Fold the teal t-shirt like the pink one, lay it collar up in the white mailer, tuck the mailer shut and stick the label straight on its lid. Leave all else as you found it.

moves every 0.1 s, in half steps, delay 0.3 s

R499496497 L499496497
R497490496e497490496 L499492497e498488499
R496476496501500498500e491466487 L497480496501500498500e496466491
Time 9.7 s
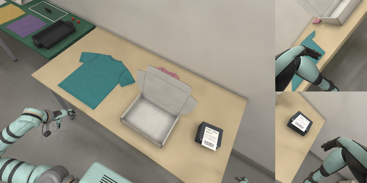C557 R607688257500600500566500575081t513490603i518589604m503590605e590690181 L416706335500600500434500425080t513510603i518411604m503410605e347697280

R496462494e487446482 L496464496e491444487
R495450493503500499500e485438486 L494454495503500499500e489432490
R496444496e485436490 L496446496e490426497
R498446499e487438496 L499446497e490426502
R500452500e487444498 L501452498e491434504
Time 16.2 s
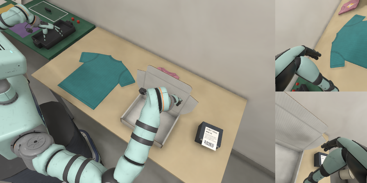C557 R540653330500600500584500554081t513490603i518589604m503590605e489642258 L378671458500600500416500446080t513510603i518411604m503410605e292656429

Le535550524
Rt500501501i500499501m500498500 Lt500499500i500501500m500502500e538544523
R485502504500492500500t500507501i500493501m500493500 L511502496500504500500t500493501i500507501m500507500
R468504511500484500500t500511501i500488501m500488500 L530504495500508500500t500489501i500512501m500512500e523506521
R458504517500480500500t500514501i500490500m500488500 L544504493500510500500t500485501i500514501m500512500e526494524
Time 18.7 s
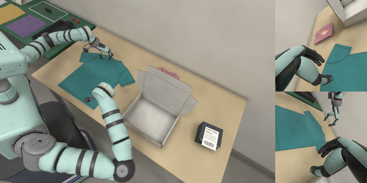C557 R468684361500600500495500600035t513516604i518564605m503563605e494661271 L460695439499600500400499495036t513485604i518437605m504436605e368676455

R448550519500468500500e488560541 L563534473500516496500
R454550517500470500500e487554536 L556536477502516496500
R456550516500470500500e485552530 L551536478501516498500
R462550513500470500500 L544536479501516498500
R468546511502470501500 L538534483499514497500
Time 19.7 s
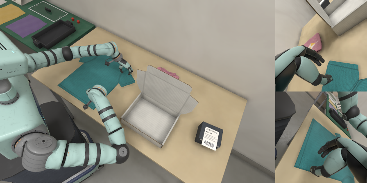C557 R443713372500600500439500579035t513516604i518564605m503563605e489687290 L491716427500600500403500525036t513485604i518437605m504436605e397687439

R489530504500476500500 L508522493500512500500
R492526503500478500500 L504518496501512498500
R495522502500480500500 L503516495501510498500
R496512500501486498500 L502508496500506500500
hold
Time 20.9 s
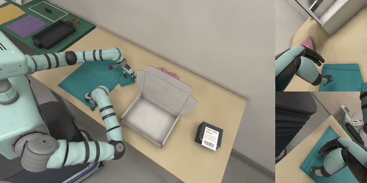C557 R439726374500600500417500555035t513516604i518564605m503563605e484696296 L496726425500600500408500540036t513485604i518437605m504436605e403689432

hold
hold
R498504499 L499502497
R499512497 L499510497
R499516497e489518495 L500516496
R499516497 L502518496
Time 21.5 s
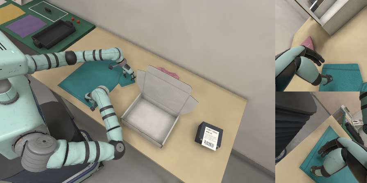C557 R439725373500600500417500556035t513516604i518564605m503563605e484695296 L496725425500600500408500540036t513485604i518437605m504436605e403689433

R499518497 L501516498
R498518499 L499516497
R498514499 L499514497
R499510497 L499510497
R499508497 L499506497
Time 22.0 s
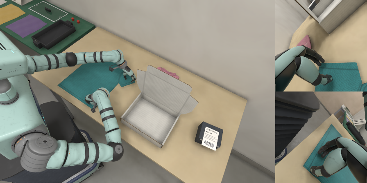C557 R439730373500600500417500555035t513516604i518564605m503563605e482699294 L496730425500600500408500540036t513485604i518437605m504436605e403691431

R498506499 L499504497
hold
hold
hold
R498502499 L498500499
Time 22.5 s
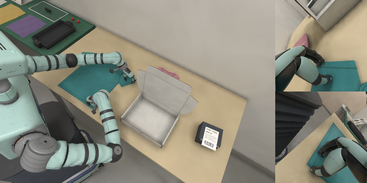C557 R439734373500600500417500555035t513516604i518564605m503563605e480701294 L497734424500600500408500540036t513485604i518437605m504436605e404692430

R498504499m500501501 L498502499
Ri500500501m500501501
hold
hold
R501504498
Rt500502501i500499500m500499501 Lt500497500i500502500m500502500
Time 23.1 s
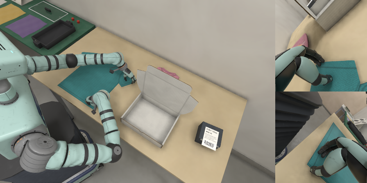C557 R439734373499600500417499556035t513516604i518563605m503563605e480701294 L497734424500600500408500540036t513485604i518437605m504437605e404692429

R498504499t500504500i500496499m500499500 L496502500t500492499i500505500
R497504501t500501500i500497500m500498500 L493502501t501483497i500510498m500505499
R496504503t500505499i500496499m500498499 L493502501t502473492i499517496m500509498
R495504502t501516496i500489498m500495499 L495502502t503471489i499519494m500511497
R495504502t503527491i499482495m500491498 L495500502i499515495m500510498
Rt503529488i499481493m500490497 L493498501t501489496i500510497
R496502500t502521491i500485495m500491498 L493496501t501492497i500509497
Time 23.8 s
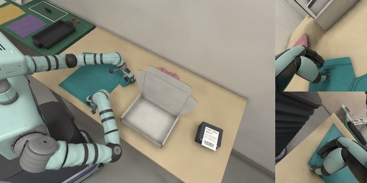C557 R439734374499600500417499555029t513518604i518560605m503560605e480701294 L496735425500600500408500540014t513471602i517446604m504442604e403693430

R495500502i500487495m500493499 L493496501t501491497i500510497m500503500
R494500504i500486495 L493498501t501492497
R492500503t502518491i499484494m500494498 L493498501t501490496i500512496m500503500
Rt502519491m501493498 L493498501t501488495i500513495m500503499
R495502502i499483493 L493498501t502485493i500515494m500504499
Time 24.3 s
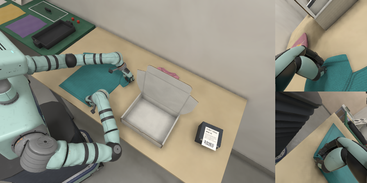C557 R438735374500600500417500556000t515537600i518549603m503550603e480702295 L495735425500600500408500540000t514462600i517450603m504452602e402693431

R494502504t502520489i499482492m501493497 L493498501t502481490i500518492m500506498
R495502502t502521489i499481492m500492497 L495498502
R496502500i499482492
Rt501520490m500493497 Lt504483491i503518493m501504499
Rt502522489i498481492m500493497 Lt504482490i503519492
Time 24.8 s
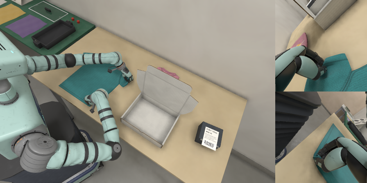C557 R437734375500600500417500556000t515537601i518549604m504548603e479702296 L494735426500600500408500540000t513462600i516450604m503454602e400694432

Rt502523488i499481491m500492496 Lt504480489i503520491m501505498
Ri499480491 L496498500t504479489i502521491m501506498
R498504499t502524487 Lt502479488
L498498499t502478488
Ri499479490m501492496 Li499522490m500506497
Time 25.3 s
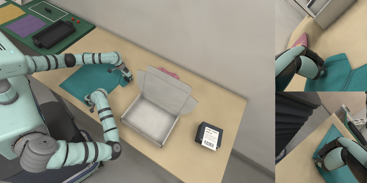C557 R436734375500600500417500556000t515536602i519548605m503547604e479702297 L493735426500600500408500540000t514462601i518451605m504455603e400694432

hold
Lt503477487
Li498522489m500506497
hold
hold
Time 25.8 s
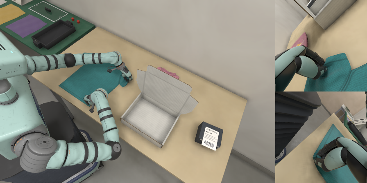C557 R436734375499600500417499556000t515536602i518548605m503547604e479702297 L493735426500600500408500540000t515462601i518451605m504457603e400694432

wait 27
R498498499 L495486502
R498490499 L491474504
R497484501m500491496 L488466505
R496480500 L487464505
R494480499t502525486 L484464505
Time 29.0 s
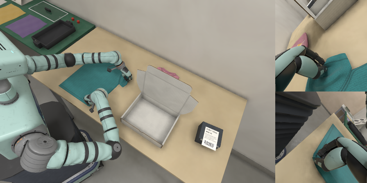C557 R436734375500600500417500556000t515536602i518549605m504547604e479701297 L493733426500600500408500540000t515462602i518451605m503458602e400693432

R493480501i498478489 L483462507
R494480504 L482464509
R494480504 L480466513
R492482503499500497500 L478466513499502497500
R489482504498500495500 L476468513497502496500
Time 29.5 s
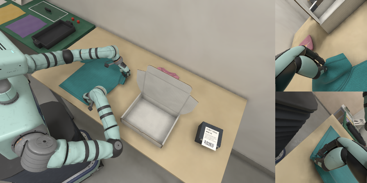C557 R435729376500600500417500556000t515536602i518549605m502546604e481699298 L489724429500600500408500540000t515462602i518451605m503458602e397691437

R489482504496500494500 L472470515496502494500
R488484505493500492500 L471472517494502490500
R487486507494500490500 L471474519494502490500
R487486507495500488500e497482532 L469478518494502490500
R486486506492500489500e497482534 L466480519493502487500
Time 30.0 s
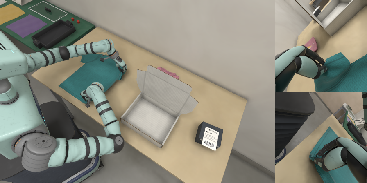C557 R433725377504600497417505555000t515536602i517549605m502546604e482695303 L483715433505600498409505541000t515462602i518451605m503458602e391689442

R486488506492500489500 L468482520493504487500
R486492506493500487500 L467486522495504488500
R485492508493500487500 L465490521495502488500
R486494506493500487500 L466496519493502487500
R486496506494500490500 L469498518492502489500
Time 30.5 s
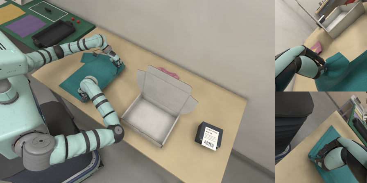C557 R430722379513599491418516555000t515536602i517549605m502546604e482688312 L475711438515599492411516542000t515462602i518451605m503458602e380691446

R492496503496500494500 L481498511496502494500
hold
L499496497
hold
hold
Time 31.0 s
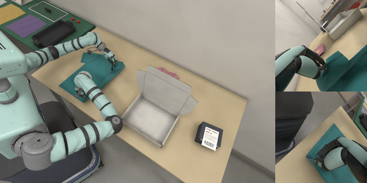C557 R427721382523596485420528553000t514536602i517549605m502545604e480682321 L468710444524596487414528543000t515462601i518451605m503458602e370694447

hold
hold
hold
hold
hold
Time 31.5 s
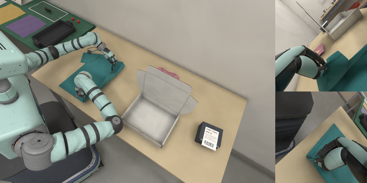C557 R427721382523596485420528553000t514536602i517549605m502545604e480682321 L468710444524596487414528543000t515462601i518451605m503458602e370694447

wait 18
R493498501496500494500 L486500506496502494500
R487500505494500490500 L472504515495502488500
R485502508493500487500 L465508521493502487500
R486502506493500487500 L466512519493504487500
R488504505493500487500 L470514516493504487500
R489506504493500487500 L474516516495502488500
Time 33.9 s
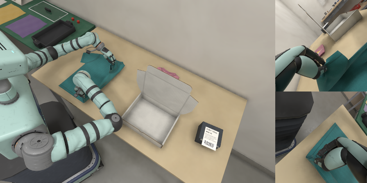C557 R426722382527595482421532553000t514536602i517549605m502545604e479680324 L465710446528595484416532543000t514462601i518451605m503458602e366696447

R489506504492500489500 L475520514495502488500
R489508504492500489500 L476522513494502486500
R491510504493500487500 L476524513493502487500
R492510503493500487500 L479524512495504488500
R493510501495500488500 L482526509495504488500
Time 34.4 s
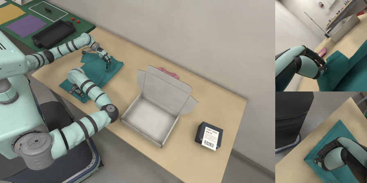C557 R423724384538589475426545550000t514536602i517549605m502545604e475676332 L457715451539589477422545543000t514462601i518451605m503458602e358702444

R494512499494500490500 L483526507495502488500
R495510502494500490500 L486526506495502488500
R496510500494500490500 L488526505494502490500
R496512500494500490500 L489526504496502491500
R496510498496500491500 L490522502496502491500
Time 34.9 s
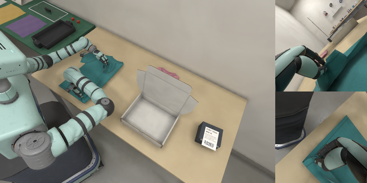C557 R422727385546583469431556546000t514536602i517549605m502545604e469673339 L452722454548583471428556542000t514462601i518451605m503458602e355709439

R499504497498500495500 L494514499
R499500497 L498502499501500498500
hold
hold
hold
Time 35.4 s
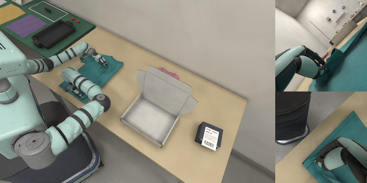C557 R421730386553577464436564543000t514536602i517548605m502545604e465672343 L449730456555576466435564540000t514461601i518451605m503458602e356712436

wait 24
Rt502523488i499480491m501493497 Lt502480489i499520490m501504498
Rt500511496i499488496m501498499 Lt500491497i499512496m501500501
Rt499495501i500501499m501506501 Lt499508502i500500499m501491502
R499496497t498490502i501504500m501508501 Lt499512503i501497500m500490503
Rt498489502i501505500m501508501 Lt498514503i501496500m500489502
Rm500504501 Lm500495501
Rt500497500m500501500 Lt500504500i500498500
Lt500499500i500501500m500501500
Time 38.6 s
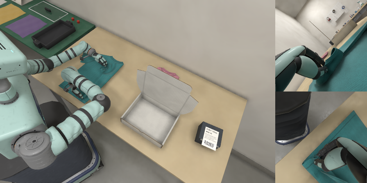C557 R421730386553577464436564543005t514532603i517549605m503550605e465672343 L450730456555577466435564540003t514466603i517451605m504451604e356712436

Rt500497500i500503500m500503500 Lt500502500i500497500m500497500
Rt500497500m500503500 L499494497t500503500i500497500
hold
Lm500499500
hold
hold
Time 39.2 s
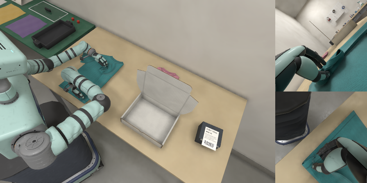C557 R421730386553577464436564543019t512523604i518555605m503555605e465672343 L450730456555576466435564540018t513476605i518445606m504445605e356712436

R499496497t500496500i500504500m500504500 Lt500504500i500496500m500497500
hold
Rt500497500m500503500 Lt500503500m500497500
hold
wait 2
Rt500497500i500503500m500503500 Lt500503500i500497500m500497500
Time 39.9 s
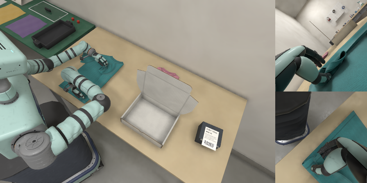C557 R421730386553577464436564543028t512519604i518560605m503560605e465672343 L449730456555576466435564540028t513481604i518440606m504440605e356712436

hold
R499496497
hold
L499494497
Li500501500
R497496501t501499500i500501500m500501500 L496494500t500501500i500499500m500499500
R491494504 L489494504
R486490506 L483492507t500501500
R483490507t500499500 L479488510
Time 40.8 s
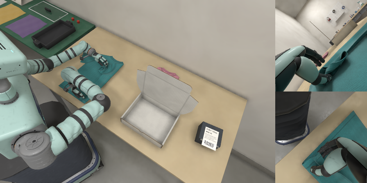C557 R421730386553577464436564543034t512516604i518563605m503563605e465672343 L449729456555577466435564540033t512484604i518437606m504437605e356712436

R479488510501500503500 L479486512501500503500
R479486512504500506500 L476486513504500506500
R476486513507500508500 L473484513504500509500
R473484513508500511500 L472482515506502510500
R473482513508500511500 L470480516508502511500
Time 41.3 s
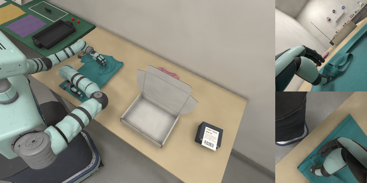C557 R417728389553577464436564543036t513515604i518564605m503564605e461670345 L445728459554577467434564540035t512484604i518436606m503437606e353711437

R472482515508500511500e493494505 L469480518509500513500
R471482517509500513500e494484508 L468478520509500513500
R469482518509500513500e494480508 L466476519507502513500
R469480518509498513500e494478508 L466478519509502513500
R469480518511500514500e494480508 L466478519511500514500
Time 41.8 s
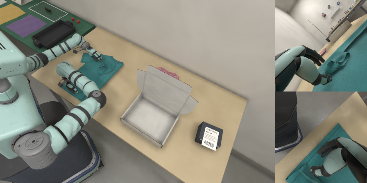C557 R410725393545584470430554547036t513515604i518564605m503564605e459670347 L437724465546584472429554545035t512484604i518436606m503436606e347705442

R469482518511500514500e495482506 L466478519508500515500
R467482517510500516500e493484505 L466480519508502515500
R469484518510500516500e493486505 L469480518509502513500
R470486516511500514500e493486505 L469482518511500514500
R471488514511500514500e494488504 L470486516510500516500
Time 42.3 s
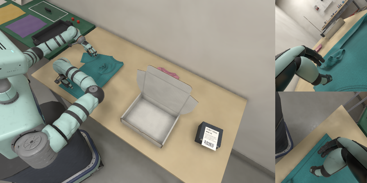C557 R400720400534591478424541551036t513515604i518564605m503564605e457664349 L427719471534592479423540549035t512484604i518436606m503436606e341697447

R472490515510500516500e494488504 L472486515508502515500
R475494514510500516500e493492505 L473490513509502513500
R478494513511500514500e496494504 L475492514509500513500
R479496512509500513500e496498503 L478494513509500513500
R479498510509500513500e497504501 L479496510509500513500
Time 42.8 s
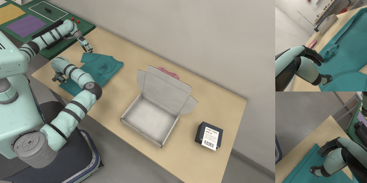C557 R392718405522597486420526554036t513515604i518564605m503564605e455659351 L419716476522597486419526552035t512484604i518436606m503436606e338688450

R480498508509500513500e498508499 L482496509509502513500
R484500505508500511500e497510501 L483498507507502513500
R487502505508500511500e500510500 L487500505508500511500
R489502504508500511500e503508499 L489500504508500511500
R493500501505500507500e501506498 L493500501
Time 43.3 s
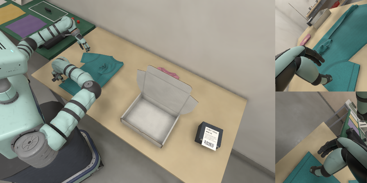C557 R385717410508600495417509555036t513515604i518564605m503564605e455658351 L412715481508600495417509555035t512484604i518436606m503436606e336683452

L496498498501500503500
R499498497
R499498497
hold
hold
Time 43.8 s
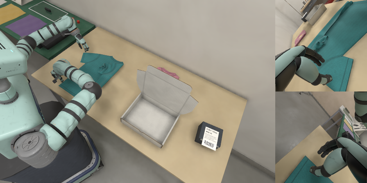C557 R383718411501600500417501555036t513515604i518564605m503564605e455659351 L409716483501600500417501555035t512484604i518436606m503436606e336681452

hold
R500496496 L500496496
hold
L500496496
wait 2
R517494484 L519492485
R537490469 L539490470
R555490461 L554488460
R564490456 L563486455
